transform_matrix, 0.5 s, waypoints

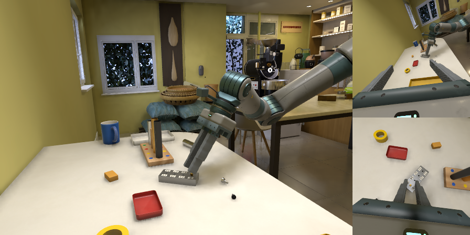R 748 -108 48, 52 10 -85, 19 -98 0, 26. L 640 324 267, 51 -82 -24, -85 -44 -31, 128. Camera 830 472 313, -8 -98 -20, -100 9 -4
right matrix: 0.832 0.193 0.519 0.748 0.165 -0.981 0.101 -0.108 0.529 0.002 -0.849 0.048; gripper: 0.026
left matrix: -0.147 -0.845 0.514 0.640 -0.359 -0.439 -0.824 0.324 0.922 -0.306 -0.239 0.267; gripper: 0.128

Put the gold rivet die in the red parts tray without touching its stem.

right matrix: 0.832 0.193 0.520 0.749 0.165 -0.981 0.101 -0.108 0.530 0.002 -0.848 0.039; gripper: 0.021
left matrix: -0.148 -0.845 0.514 0.640 -0.360 -0.438 -0.823 0.324 0.921 -0.307 -0.239 0.268
